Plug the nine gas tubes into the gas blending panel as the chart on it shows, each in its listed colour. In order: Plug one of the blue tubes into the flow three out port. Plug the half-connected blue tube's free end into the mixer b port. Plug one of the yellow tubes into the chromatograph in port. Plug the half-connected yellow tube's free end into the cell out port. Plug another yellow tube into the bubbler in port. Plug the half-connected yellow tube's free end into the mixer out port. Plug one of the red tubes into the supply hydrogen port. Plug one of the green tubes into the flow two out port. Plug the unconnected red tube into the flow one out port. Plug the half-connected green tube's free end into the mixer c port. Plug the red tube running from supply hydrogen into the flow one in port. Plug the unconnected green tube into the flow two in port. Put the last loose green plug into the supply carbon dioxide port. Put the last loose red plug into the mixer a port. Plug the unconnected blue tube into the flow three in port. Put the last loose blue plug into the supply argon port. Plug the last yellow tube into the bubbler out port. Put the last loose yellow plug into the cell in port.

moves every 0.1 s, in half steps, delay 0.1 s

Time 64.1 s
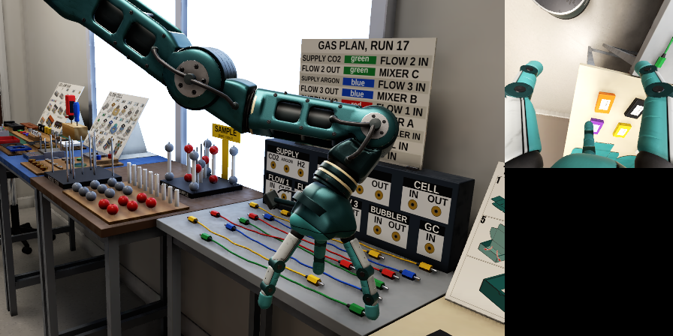C513 R523578412500600500593500537148t500416653i573542653m427542653e478504434

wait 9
R503498500500498500500
R516488500494488500500
R528478502490474501500
R536464508487460503500
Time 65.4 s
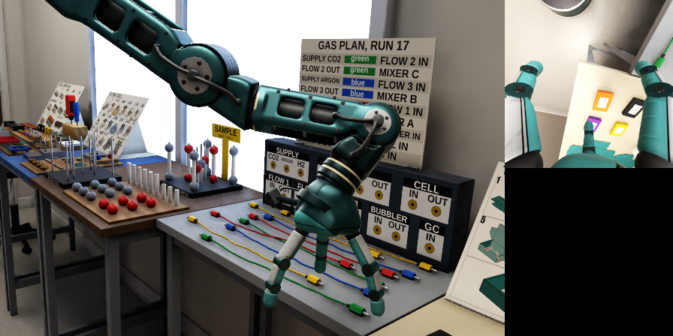C513 R526575411500600497589502545148t500416653i573542653m427542653e480501436

R539450517484450509500
R535442530482446516500
R528440547480446520500
R523446562482446522500
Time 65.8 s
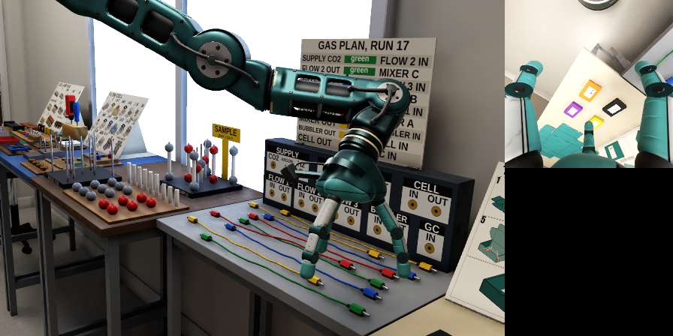C513 R534563417493598483564517575148t500416653i573542653m427542653e484496446

R522454576483444520500
R520468592486444515500
R515482604491446511500
R506496609497450505500
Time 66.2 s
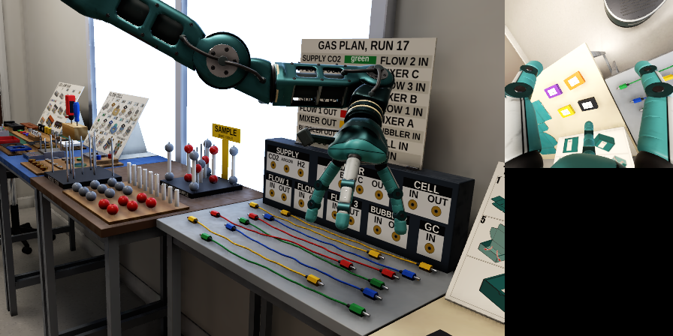C513 R538556439492595469521532593148t500416653i573542653m427542653e482499462

R499508610501452501500
R489516608506456498500
R482516607510460496500
R474516603512462495500
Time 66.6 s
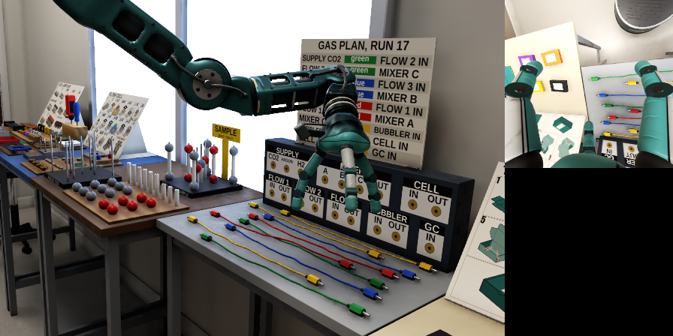C513 R537558460502596472494528596148t500416653i573542653m427542653e472510473

R468516603516462494500
R463512600517464493500
R456508598519466491500
R449504596520466493500
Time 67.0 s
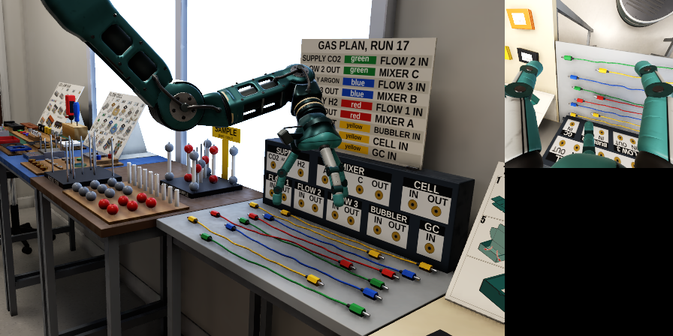C513 R529561483514598486469518593148t500416653i573542653m427542653e458521478

R446498593522466494500
R442492589523468493500
R437488585523468493500
R433484581524468494500
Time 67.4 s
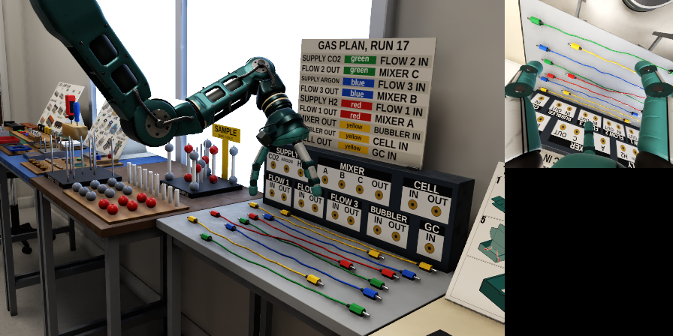C513 R517559503521598506447506584148t500416653i573542653m427542653e446528479

R430478578524468494500
R426472573523470496500
R422468569524470497500
R422466563524470497500
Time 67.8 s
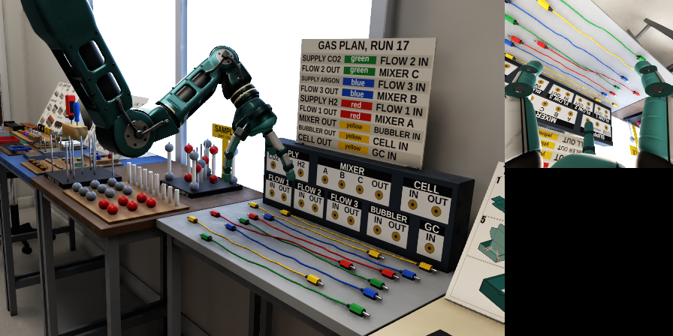C513 R501553520521594528429495570148t500416653i573542653m427542653e435533477

R421464559523470499500
R417460554523470499500
R416456550521470500500
R417456545520472501500
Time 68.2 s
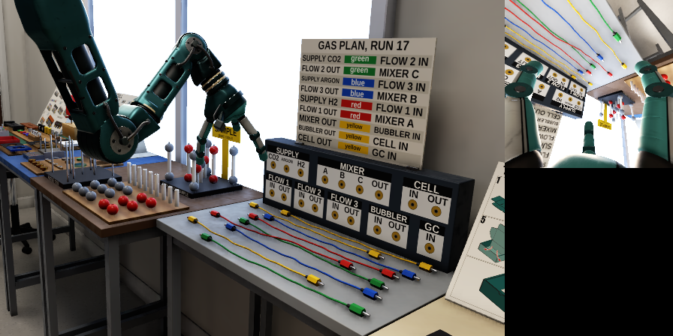C513 R483544533514587547415487551148t500416653i573542653m427542653e428535476

R421458538520474501500
R436466527517478501500
R453476520511484501500
R475486511
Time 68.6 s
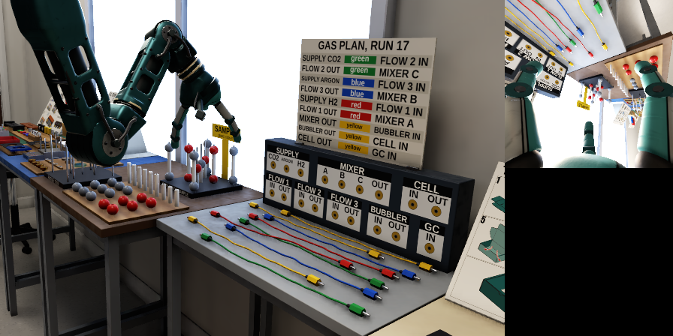C513 R468537540506581558408482534148t500416653i573542653m427542653e425536476

R493496504501496501500
R500500500501498501500
hold
B501500500
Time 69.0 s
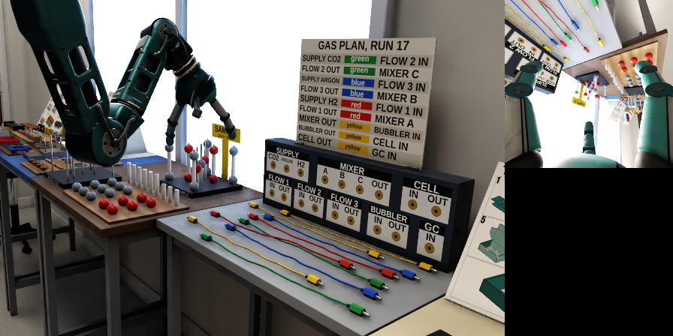C513 R467536541504581559407481533148t500416653i573542653m427542653e424536476

B507500499
B520500496
B534500493
B546500491
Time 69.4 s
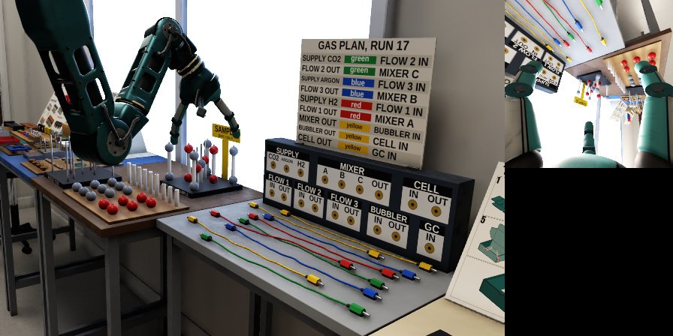C513 R474535542506580559408482534148t500416653i573542653m427542653e432536478

B555499489
B560499487
B561499488
B558499490
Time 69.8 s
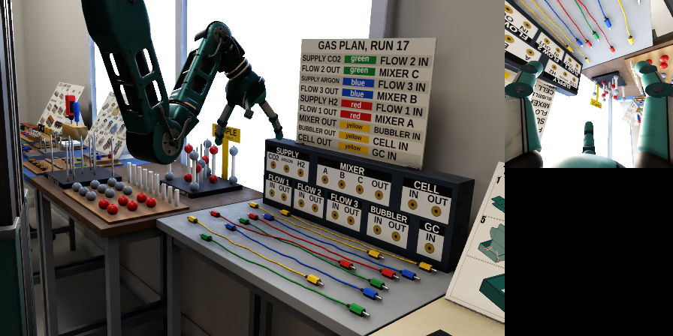C513 R503536549507581559409481537148t500416653i573542653m427542653e457536486

B552500491
B543500493
B531500493
B516500495
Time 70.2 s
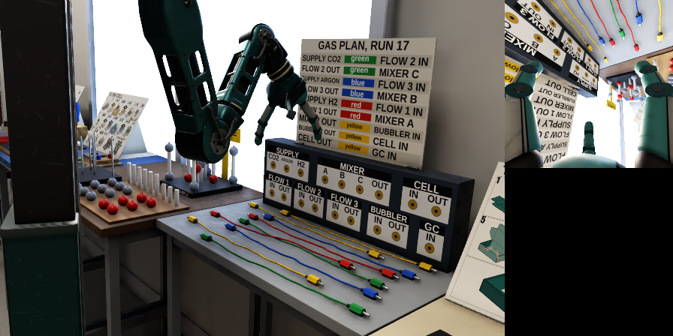C513 R524537553508581559410481539148t500416653i573542653m427542653e476536491

hold
hold
hold
hold
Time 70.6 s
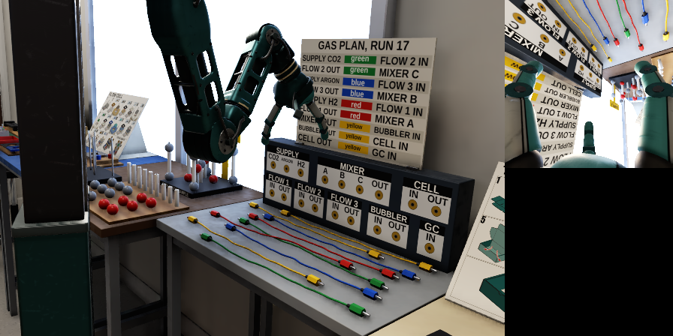C513 R523536552509580559410481539148t500416653i573542653m427542653e477536491

hold
hold
R503500500
hold
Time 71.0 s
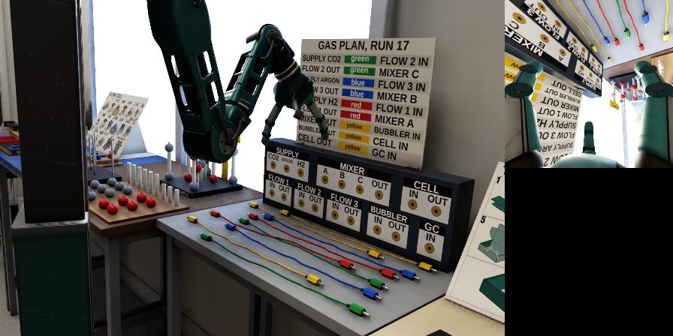C513 R525536553509581559410481539148t500416653i573542653m427542653e477536491

hold
hold
R503504500
R503512500e500510500
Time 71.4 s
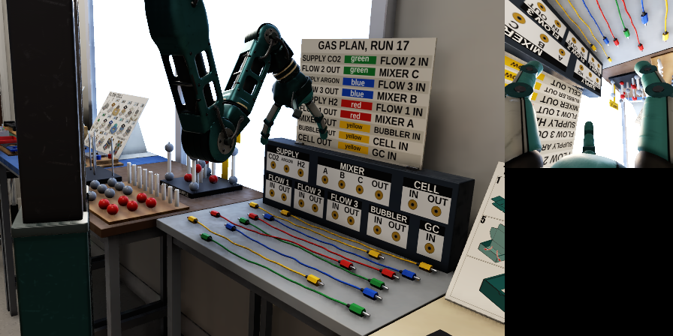C513 R524536552509580559410481539148t500416653i573542653m427542653e477536491

R500522500e501522501
R499532499e501534501
R500540500e500540500
R500550500e496544496
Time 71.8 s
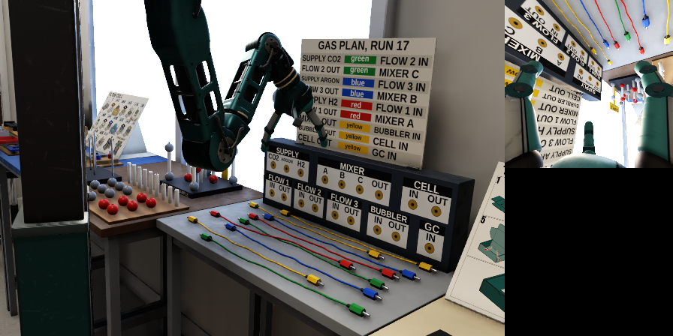C513 R524543552509580559410481539148t500416653i573542653m427542653e477543491

R500550500e496544496
R500548500e497544497
R500544500e499542499
R500542500e500542500
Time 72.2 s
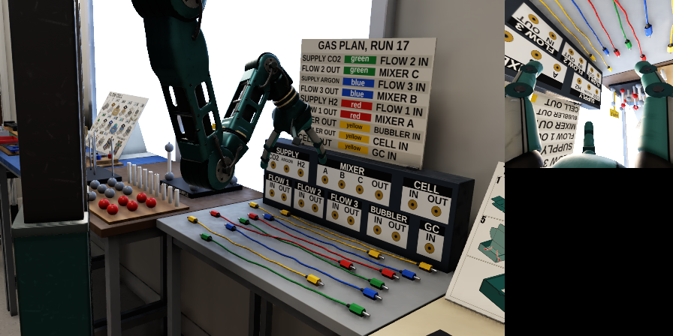C513 R524554552509580559410481539148t500416653i573542653m427542653e476552490

R500542500e500542500
R500538500e501542501
R500538500e501540501
R500540500e500540500
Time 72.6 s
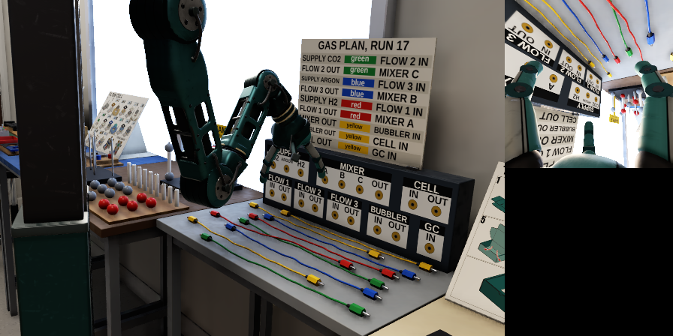C513 R524563552509580559410481539148t500416653i573542653m427542653e476561490

R500542500e499540499
R500538500e501540501
R500540500e501540501
R500540500e500542500
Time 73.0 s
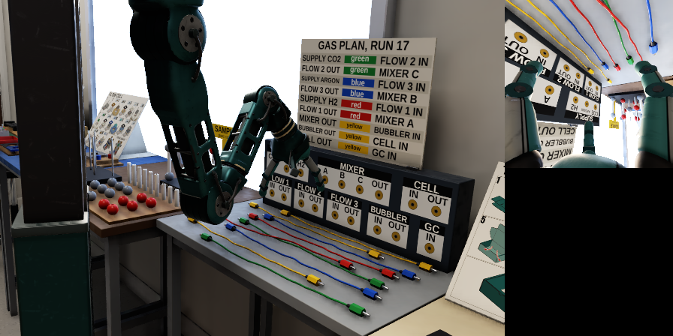C513 R524572552509580559410481539148t500416653i573542653m427542653e476570490

R500542500e500542500
R500540500e500542500
R500538500e501540501
R500530500e505538506
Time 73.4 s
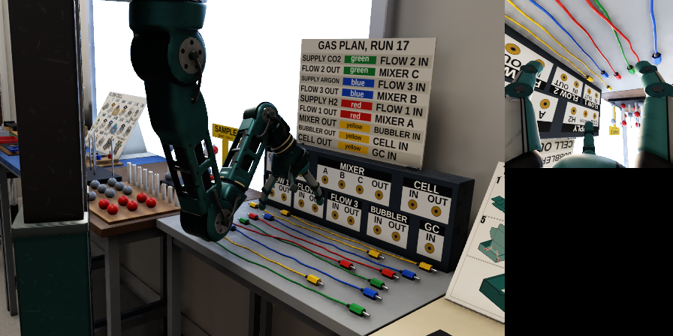C513 R524580552509580559410481539148t500416653i573542653m427542653e476579490

R500520500e507530507
R500510500
hold
hold
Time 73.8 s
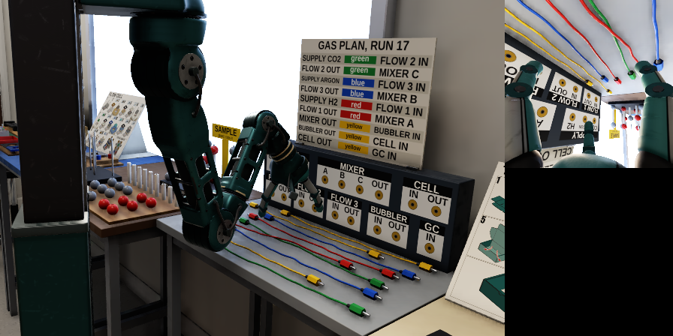C513 R524583553509580559410481539148t500416653i573542653m427542653e477583491

hold
hold
R493504517494490500500
R485508535489480499500
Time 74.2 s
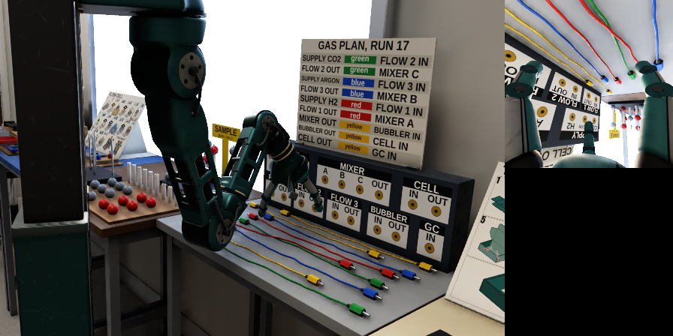C513 R523583554507581558409482537148t500416653i573542653m427542653e477583492

R480512544480468496500
R480512547474458491500
R479512548469452490500
R477512550467450489500
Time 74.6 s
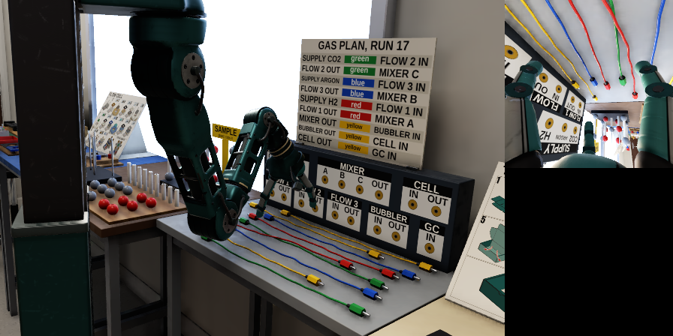C513 R519586563497591542401491512148t500416653i573542653m427542653e479579501

R477512550467450489500
R479510548468450491500
R480510547466452492500
R482510546466456495500
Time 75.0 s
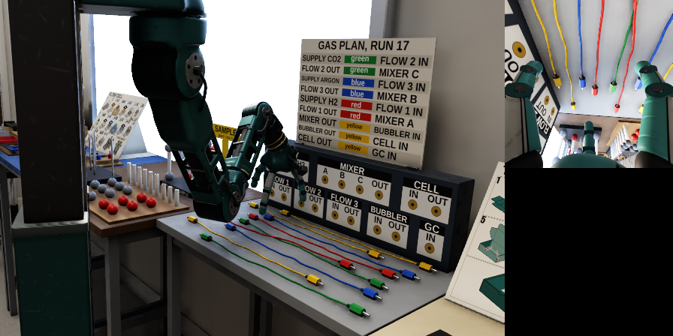C513 R514589573492599514403496476148t500416653i573542653m427542653e480572513

R482510543470468500500
R483510539479482503500
R490506522489492502500
R497500505
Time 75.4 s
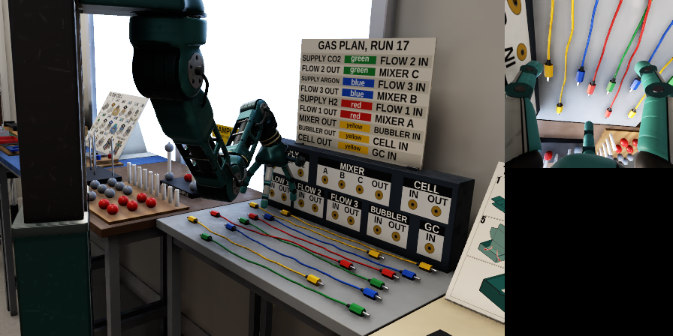C513 R511591580490599495409489461148t500416653i573542653m427542653e480565523

hold
hold
R507518505
R512536511
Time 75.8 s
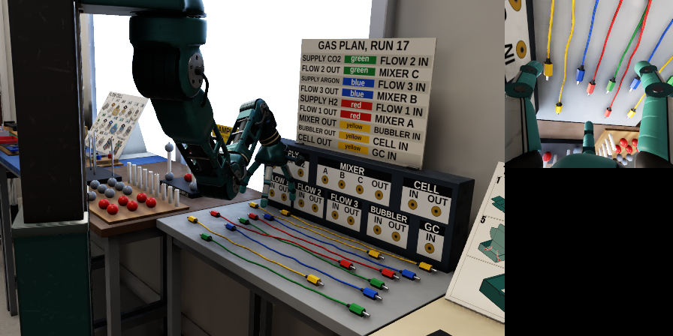C513 R511592581490599496409489461148t500416653i573542653m427542653e480565523

R512546511
R509546508
R504538502
R500526500
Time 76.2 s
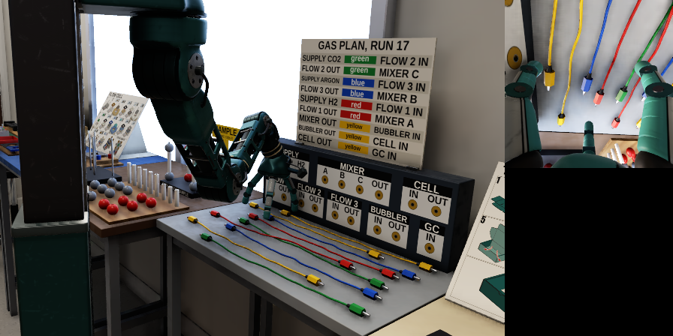C513 R513601582490599495409489461148t500416653i573542653m427542653e480567521

R500512500
hold
R496500498
R492500494
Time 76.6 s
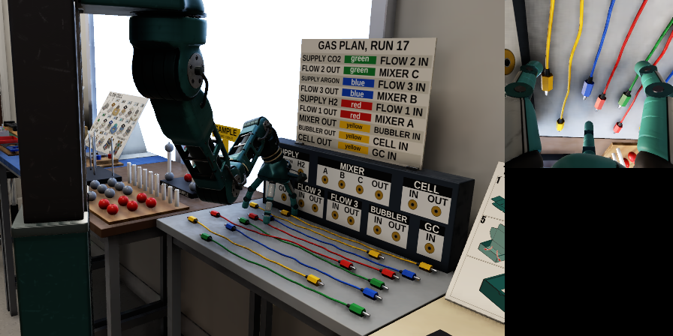C513 R513603582490599496409489461148t500416653i573542653m427542653e480567520

R488500492
R485500489
R481500488
R481500488
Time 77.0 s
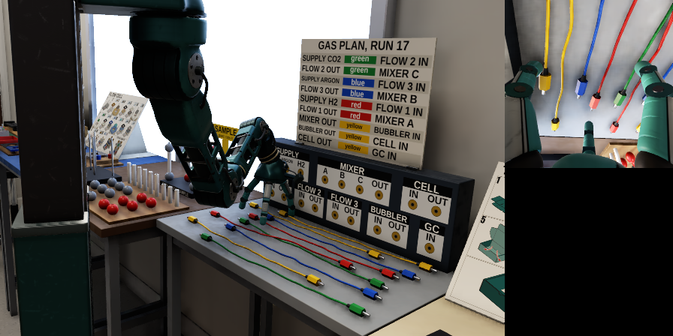C513 R510603580490599496409490461148t500416652i573542653m427542653e478569518

R482500489
R488500492
hold
R499500499
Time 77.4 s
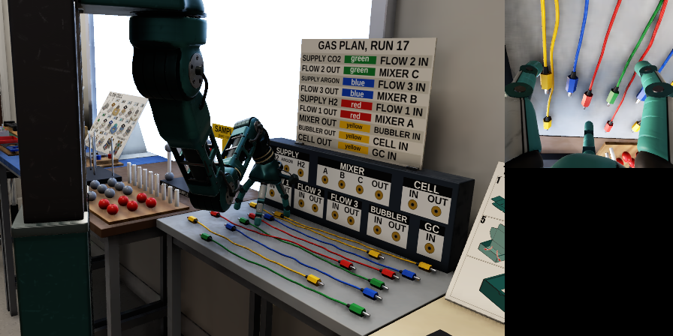C513 R507603578490599496409490461148t500416652i573542653m427542653e477571517

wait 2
R500478494
R504458483
R525454462500502500500
R549462438500506500500
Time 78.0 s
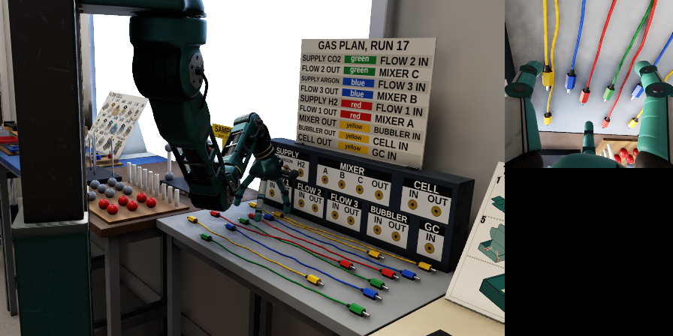C513 R508597576490599496409490461148t500416652i573542653m427542653e478571517

R566476423500512500500
R572488418499518501500
R572492418499520501500
R572494418499518499500
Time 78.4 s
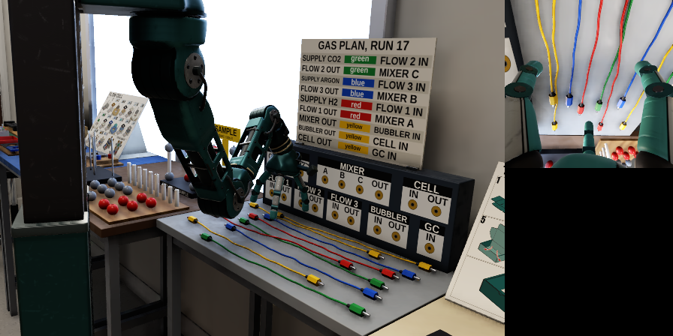C513 R522593559489599497405489471148t500416652i573542653m427542653e485573509

R573492419499518499500
R572492418497520500500
R572494418499520501500
R573494419500518500500
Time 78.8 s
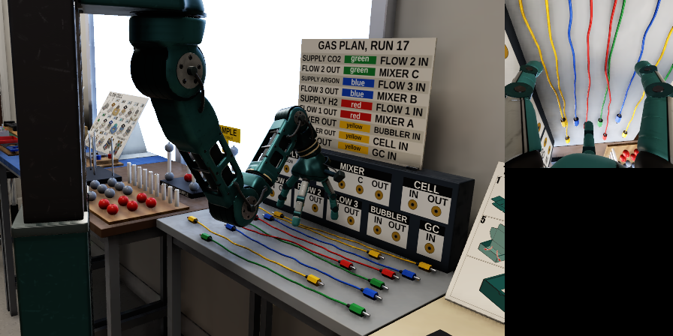C513 R537591541489599498402489485148t500416652i573542653m427542653e492574501

R573492419499518499500
R573492419499518499500
R573492419499518499500
R573492419499520499500
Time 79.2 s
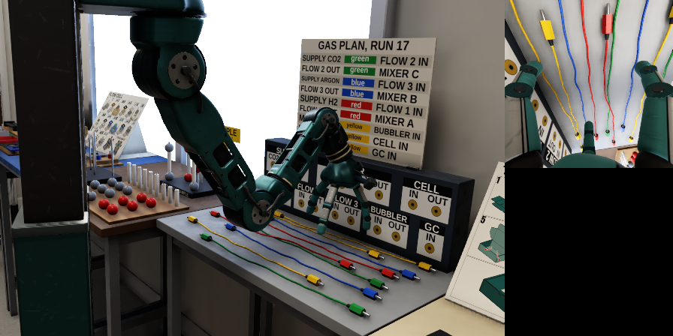C513 R553590523489599500401489498148t500416652i573542653m427542653e501572494

R574496424500518500500
R575500434500514500500
R567508464499508499500
R551514495
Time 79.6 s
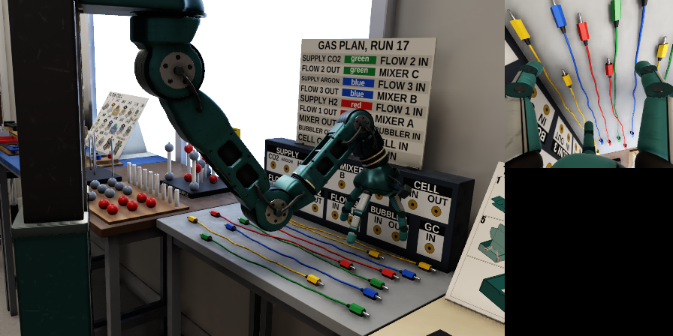C513 R569589508489599501401489511148t500416652i573542653m427542653e510568489

R528510507
hold
hold
hold
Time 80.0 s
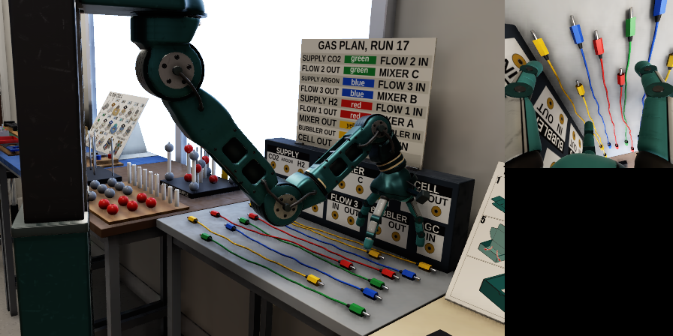C513 R574591509489599501401489511148t500416652i573542653m427542653e511567489

R504512504
R511526509
R512534513500502500500
R511536512
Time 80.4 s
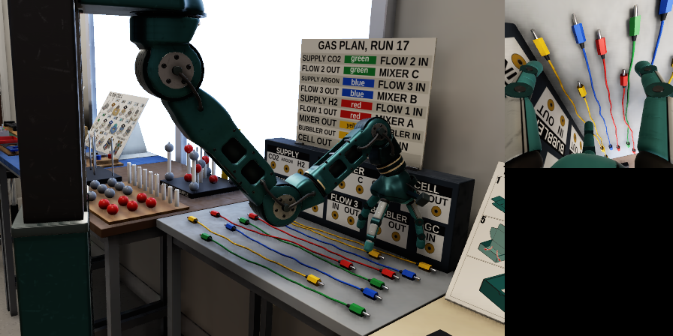C513 R576594510489599501401489511148t500416652i573542653m427542653e511567490

R507536507
R503532503
R500524503
R500516500
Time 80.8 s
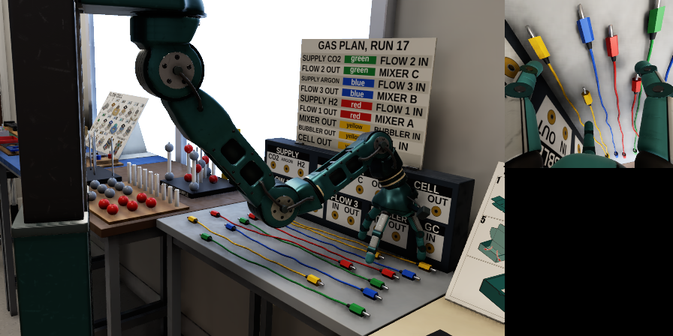C513 R577602511489599501401489512148t500416652i573542653m427542653e510569489

R500508500
hold
R497500497
R493500493
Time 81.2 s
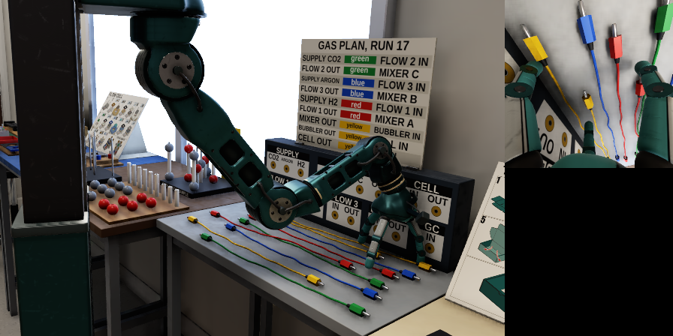C513 R577603511490599501401490512148t500416652i573542653m427542653e509569489

R488500489
R485500486
R484500485
R483500483
